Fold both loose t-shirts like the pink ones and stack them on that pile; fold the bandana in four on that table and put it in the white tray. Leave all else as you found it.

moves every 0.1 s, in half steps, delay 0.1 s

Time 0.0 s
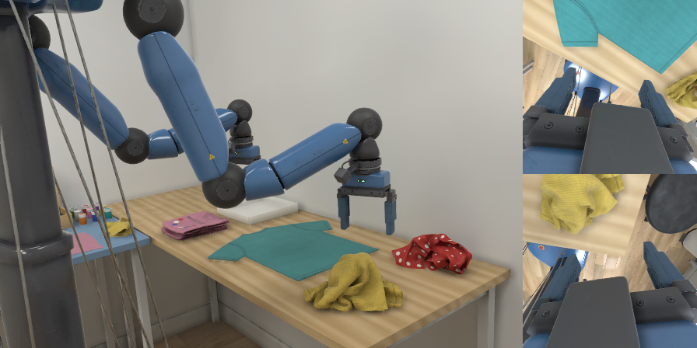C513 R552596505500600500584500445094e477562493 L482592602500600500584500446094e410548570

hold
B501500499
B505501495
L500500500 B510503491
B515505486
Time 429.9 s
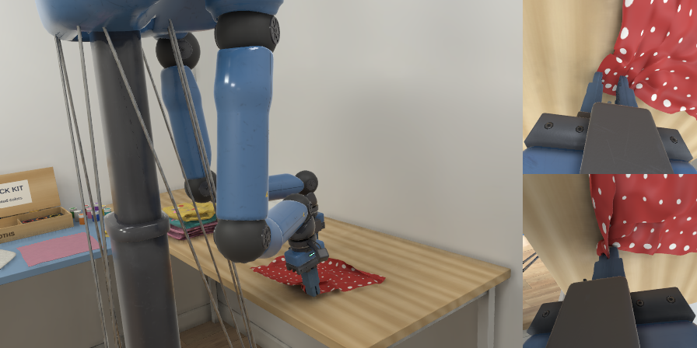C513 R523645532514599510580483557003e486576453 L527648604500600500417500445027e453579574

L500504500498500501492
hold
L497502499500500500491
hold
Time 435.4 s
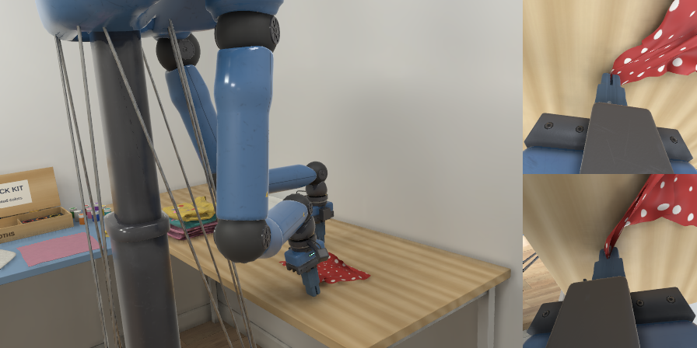C513 R523645532514599510580483557003e486576453 L537645623500600500417500445002e468576584

L496502477
L495500475
L496500474501500502500
L497500479
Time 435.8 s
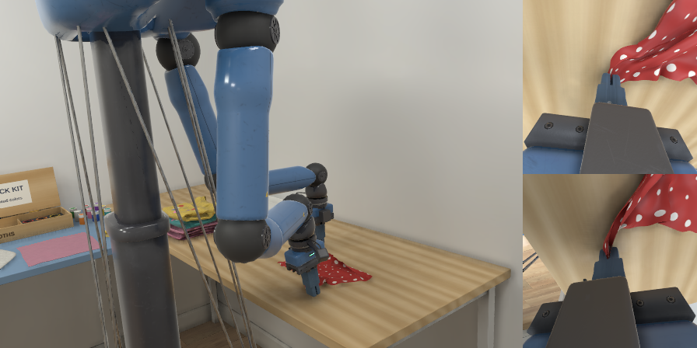C513 R523645532514599510580483557003e486576453 L537646618500600500417500445002e466577582

L497502483500500500500
L498502485
L498500489
hold
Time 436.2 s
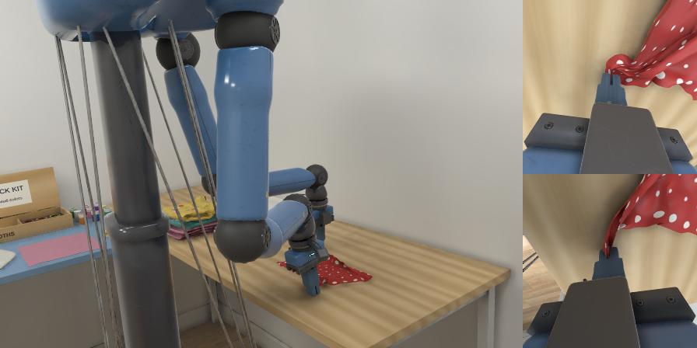C513 R523645532514599510580483557003e486576453 L536646614500600500417500445002e465577580

hold
hold
R509496499500494500500 L491496501500494500500
R521494499499488498500 L480494502500488500500
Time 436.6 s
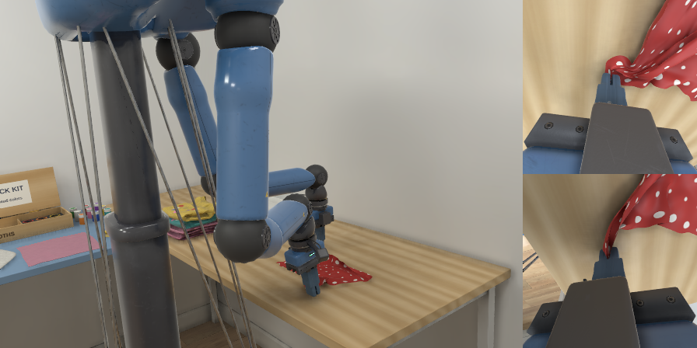C513 R523645532514599510580483558003e486576453 L536646614500600500417500444002e464577580

R531492498497482499500 L467492503500480500500
R538490498496476498500 L458490504500474500500
R540490502496474498500 L456490500500472500500
R540492504496474498500 L457490498500472500500
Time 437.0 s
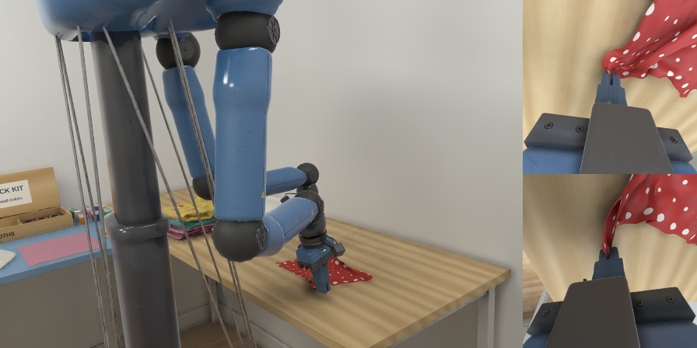C513 R530643532514599510570483570003e484577456 L528644614500600500427500431002e459578578

R541492506496474498500 L458492495500472500500
R540492509495474499500 L458492492500472500500
R541492511494474497500 L458492492500470500500
R540492513495474496500 L457492490500472500500
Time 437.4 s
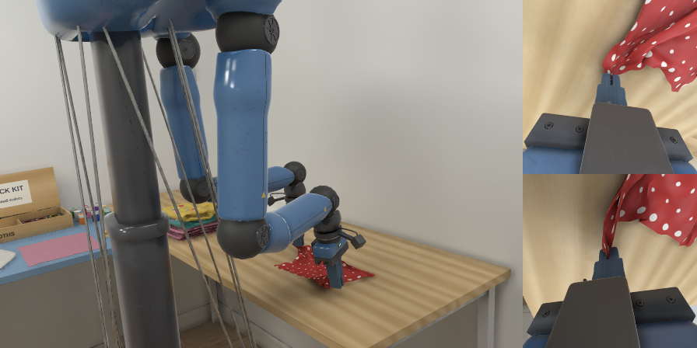C513 R539641534513599509554485583003e486578462 L519642613500600500444500417002e450579574

R538494517496474498500 L460494487500472500500
R537496520496474498500 L462496483501472502500
R536498521496474498500 L463498480501472502500
R534498522496474498500 L463500477500472500500
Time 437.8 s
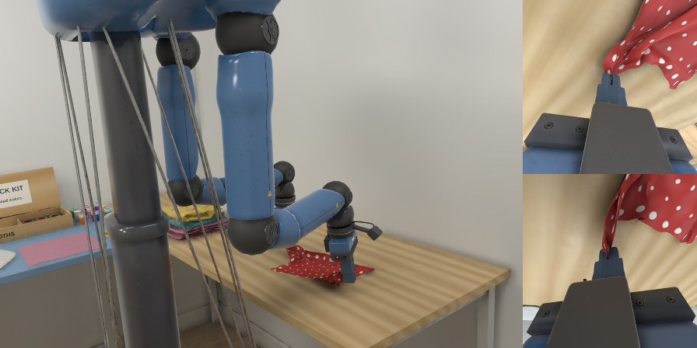C513 R548640538513599509536487593003e490579469 L510641610500600501463501407002e442579569

R531498526496474498500 L465500476500472500500
R532500527496474498500 L465500476500472500500
R532500527496474498500 L465500476500472500500
R531500528495474499500 L467500475500472500500
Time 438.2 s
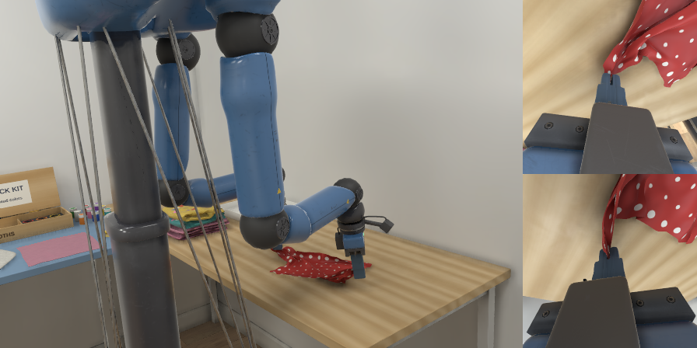C513 R555640543512599509516490598003e496579476 L502641605500600501484501401002e434578564

R527502530495474499500 L469502472498472501500
R527504533496474498500 L472504468498472501500
R523506535496474498500 L475506466500472500500
R521506536496474498500 L475506466500472500500
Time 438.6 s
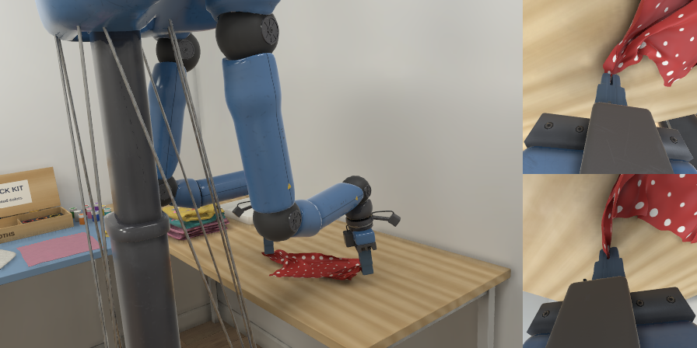C513 R561641551512599507496493600003e502578484 L495641598499600500506501400002e426576561

R520506537496474498500 L477506465499472498500
R518506538496474498500 L480508463499472498500
R514508540496474498500 L483508464500472500500
R512508540496476498500 L486508464498472501500
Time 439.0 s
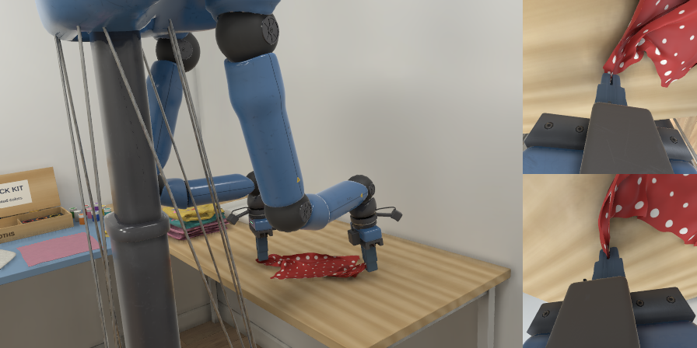C513 R566643559512599506475497597003e508577492 L491643590500600501527501404002e418574559

R510508536497478499500 L489508465498474501500
R507508531497480499500 L491508468500478500500
R504506526499484498500 L493506476500484500500
R501502518499490498500 L495504484499488498500
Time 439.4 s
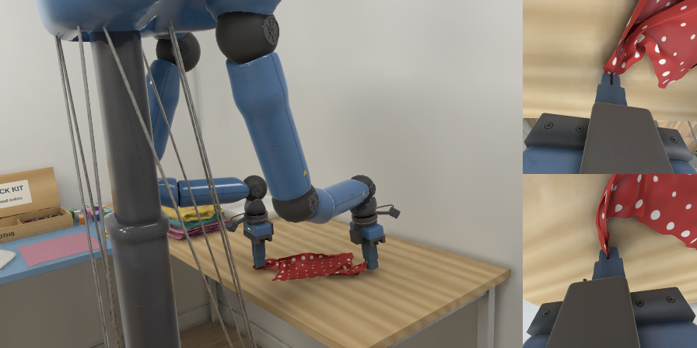C513 R568645567512599506460500592003e513574499 L488645583499600501544501410002e413572563

R501500509500494500500 L499502491
R501500502
hold
hold
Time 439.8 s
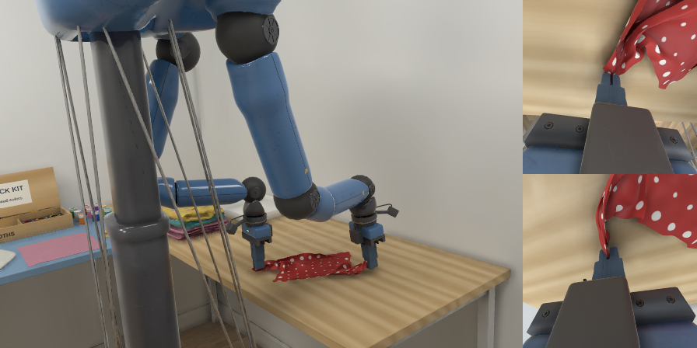C513 R568645568512599506456500590003e514573501 L488645581500600500548500412002e411572564

L500498500500500500518
hold
hold
hold
hold
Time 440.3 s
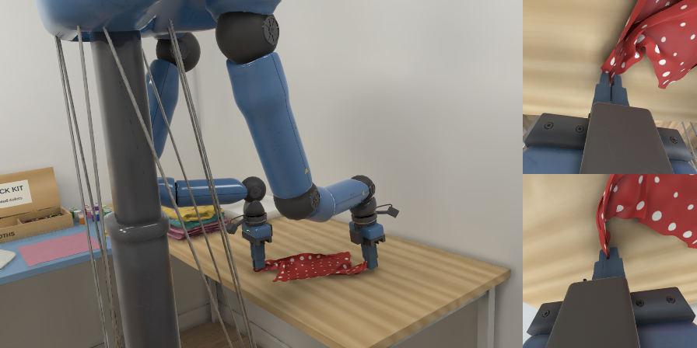C513 R568645568512599506456500590003e514573501 L488645581500600500548500412013e411572564

L500500500
L500500500500500500509
L497494502
L494486501
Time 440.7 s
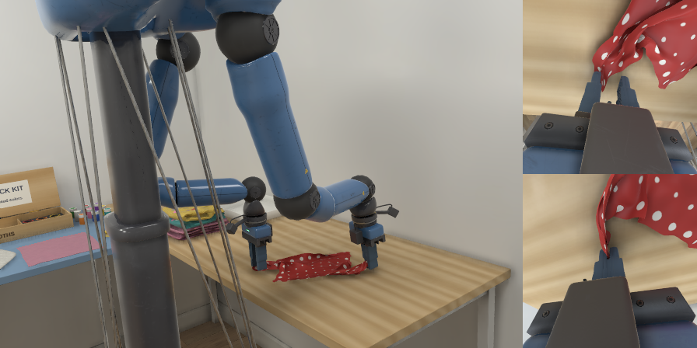C513 R568645568512599506456500590003e514573501 L488645581500600500548500412029e411572564

L497464502
L500444504
L506452506500508500500
L515474505500520500497
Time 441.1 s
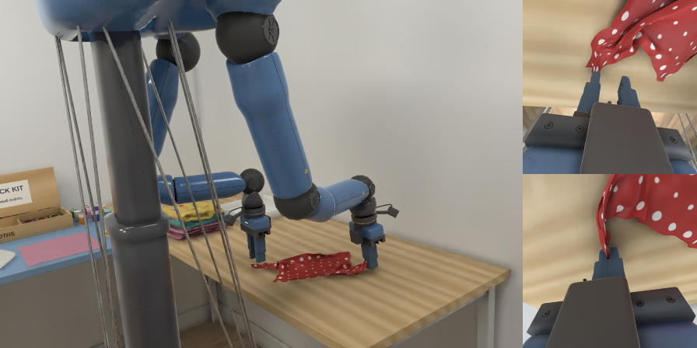C513 R568645568512599506456500590003e514573501 L487638582500600500548500412029e410571562

L531486509502526499500
L545490513502528499500
L556492516500530500500
L567492519499530498497
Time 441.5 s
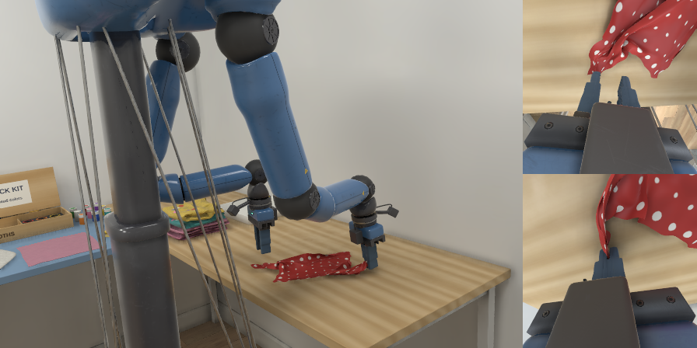C513 R568645568512599506456500590003e514573501 L494633584501600501531500405026e416573564

L572494520501528497500
L575496521501528497500
L574496519502530499500
L571496518502530499495
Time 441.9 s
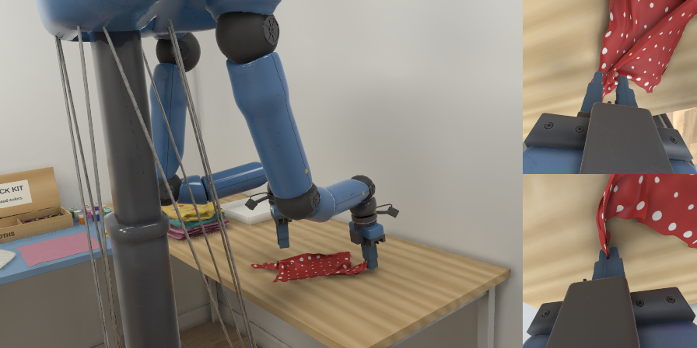C513 R568645568512599506456500590003e514573501 L509632588502600500509500400023e431578567

L567498516499528498500
L565500515499528498500
L565504512501528497500
L568506513501528497495
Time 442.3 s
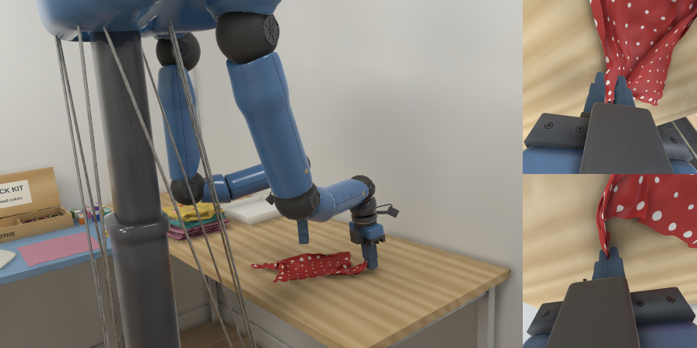C513 R568645568512599506456500590003e514573501 L525632592503600500486500401018e446579572

L568508513499528498500
L566510514500528500500
L563512512500528500500
L559514509499528498496
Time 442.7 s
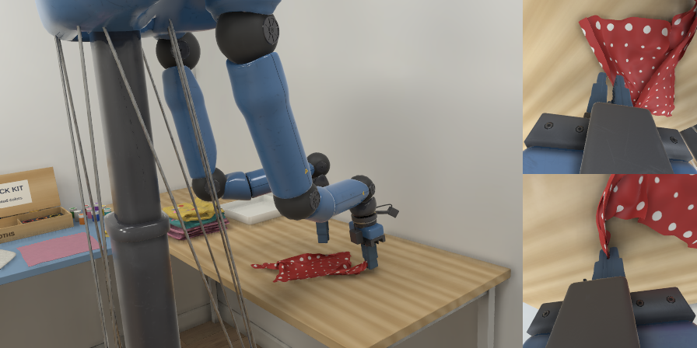C513 R568645568512599506456500590003e514573501 L540634595503600499465500406013e461578575

L549516508501528497500
L539520507501528497500
L528528504499518498500
L518534503
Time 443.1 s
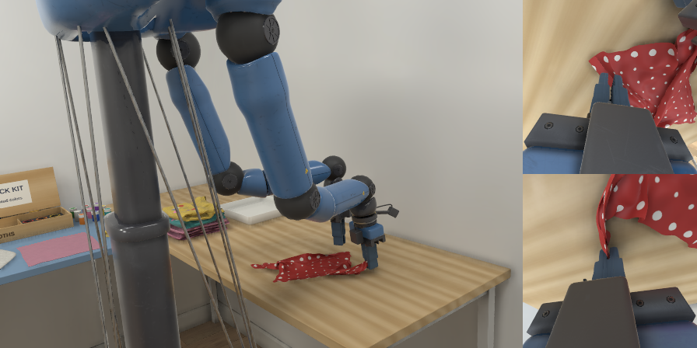C513 R568645568512599506456500590003e514573501 L551638597504600498446500416007e471576578

L510532501
L505524501
L502514499
hold
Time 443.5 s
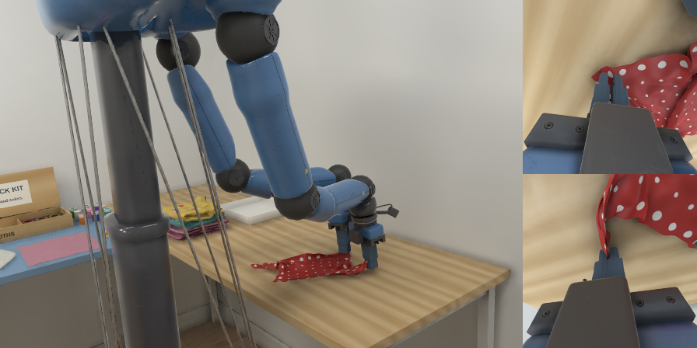C513 R568645568512599506456500590003e514573501 L554645598504600497443500418007e475575579

hold
hold
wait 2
L500502500
L500504500
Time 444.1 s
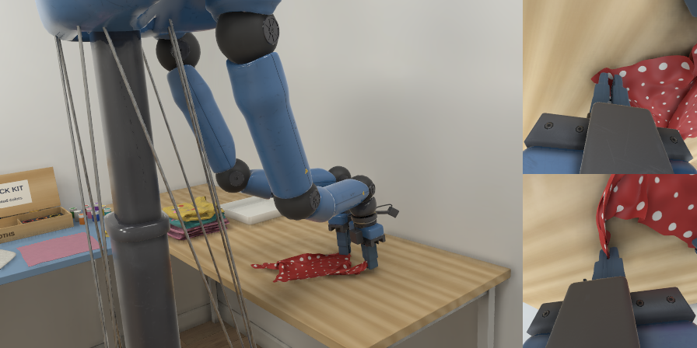C513 R568645568512599506456500590003e514573501 L554646598504600497444500417007e475575579

hold
L500500500500500500497
hold
hold
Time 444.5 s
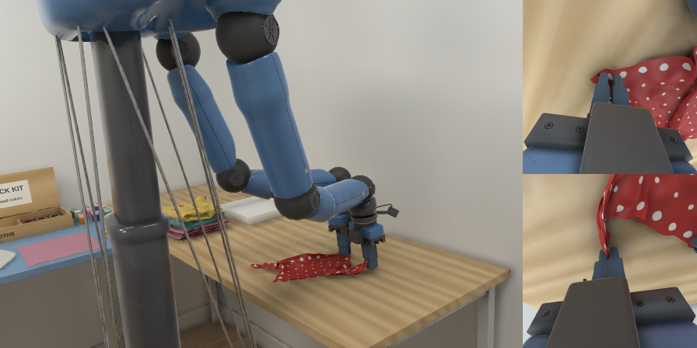C513 R568645568512599506456500590003e514573501 L554646598504600497444500417007e475574579

L500500500
L500500500500500500508
hold
hold
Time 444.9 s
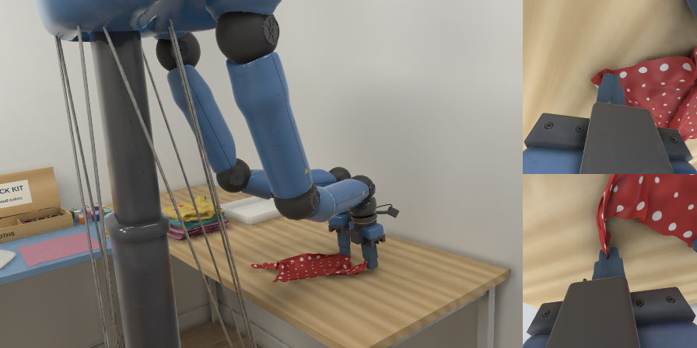C513 R568645568512599506456500590003e514573501 L554646598504600497444500417000e475574579

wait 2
L498502501
L498508501
L499508498
hold
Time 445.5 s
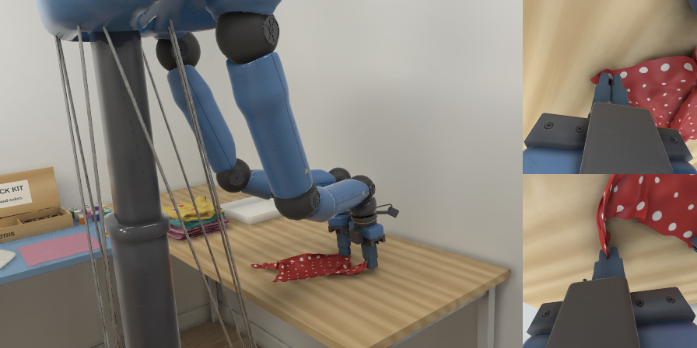C513 R568645568512599506456500590003e514573501 L554647598504600497444500417006e475574579

hold
L500500500
hold
L500502500
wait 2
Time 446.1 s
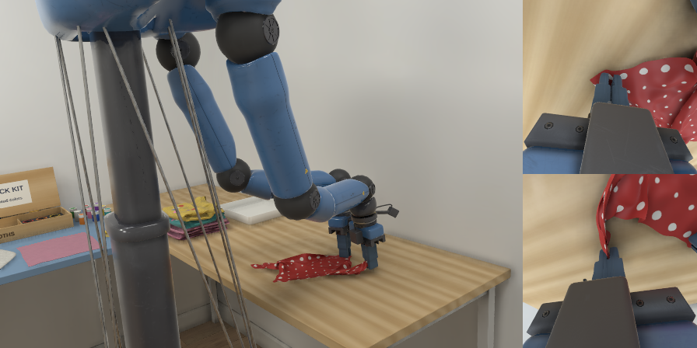C513 R568645568512599506456500590003e514573501 L554648598504600497444500417006e476574579

hold
L498502504
L493502509
L489502516
L484504524
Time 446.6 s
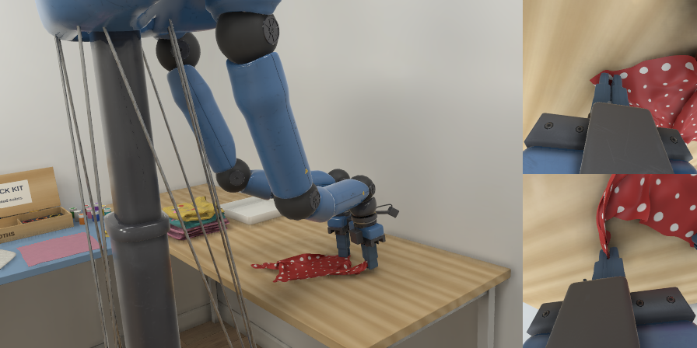C513 R568645568512599506456499590003e514573501 L553648599504600497444500417006e475574579

L481504527
L479504531
L479504531
L479504531
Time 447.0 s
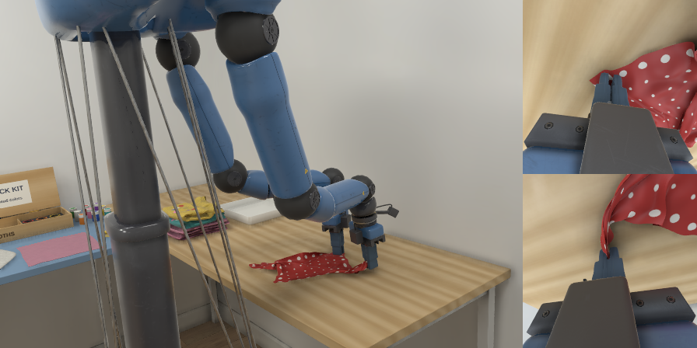C513 R568645568512599506456499590003e514573501 L549648605504600497444500417006e473575581

L479504531
L479506531
L479506531
L478506529
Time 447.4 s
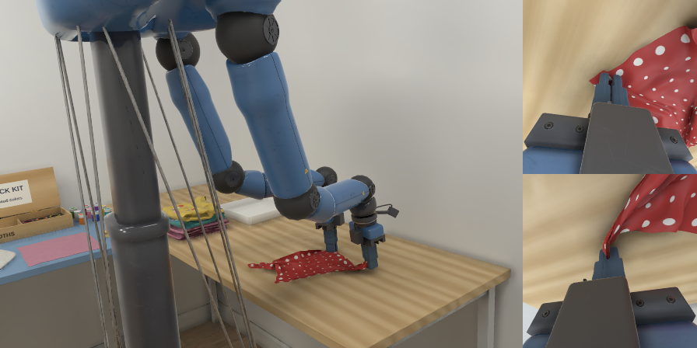C513 R568645568512599507456499590003e514573501 L545648612504600497444500417006e471576582

L479506531
L479506531
L480506528
L483506522
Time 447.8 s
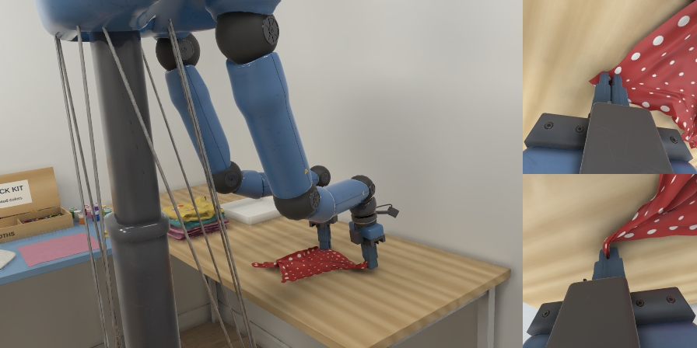C513 R568645568512599507456499590003e514573501 L541648618504600497444500417006e469576583

L487506517
hold
hold
hold
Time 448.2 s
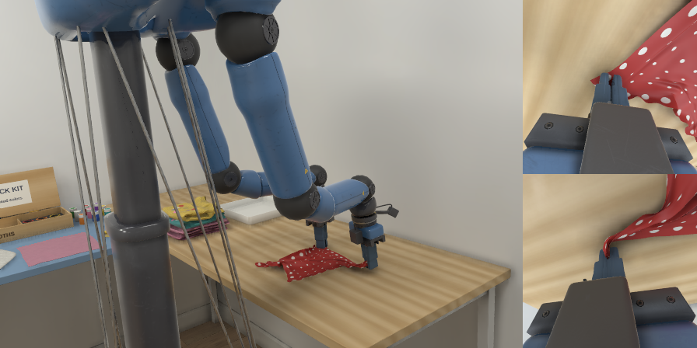C513 R568645568512599507456499590003e514573501 L539648621504600497444500417006e468576584

hold
R505496501500500500521 L498494501500500500503
R510490501500502500527 L497478499500502500512
R511478503501510502500 L494464497500508500500
R510464501500518504526 L488460491500514500522
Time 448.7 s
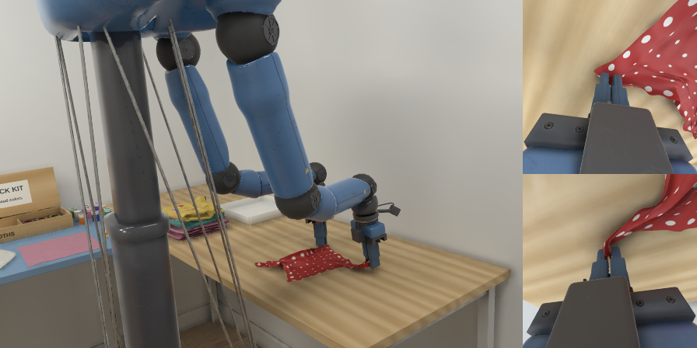C513 R569644568512599506458499591015e514573501 L539645621504600497443500418006e467576583

R507454500500526504500 L476464484499518498500
R503454501500530504503 L468472477499522498517
R498470501501530506500 L468484477497520499500
R494488501501530506500 L473492479497514499503
